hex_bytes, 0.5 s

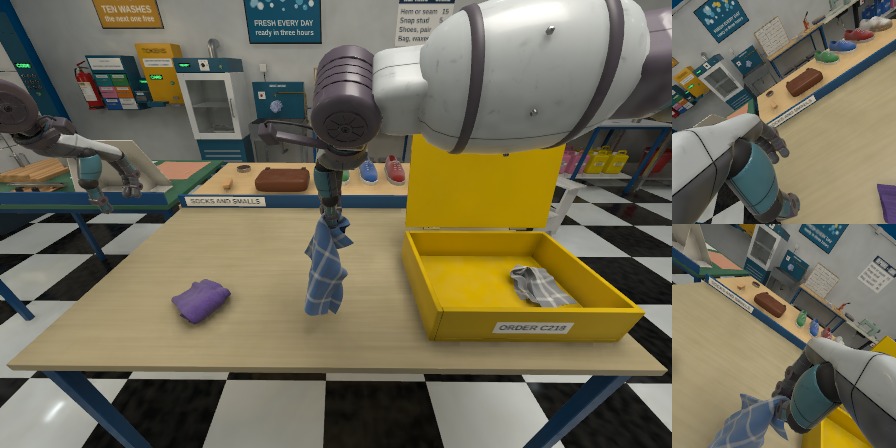R -9 253 447, 1 100 1, -2 -1 100, 0, tips 22 41 152, 33 57 153, 10 57 153. L -522 265 553, 0 100 0, 0 0 -100, 60, tips 21 -18 153, 34 -98 154, 9 -99 154. Base. Head 0 32. Camera 519, 0 52 85, 100 0 0

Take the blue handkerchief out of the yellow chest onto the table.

85D9D9C5F8048097C8FFF8008008008008008008008008008008008008008008007DD800800800800800800800800800800800800800800
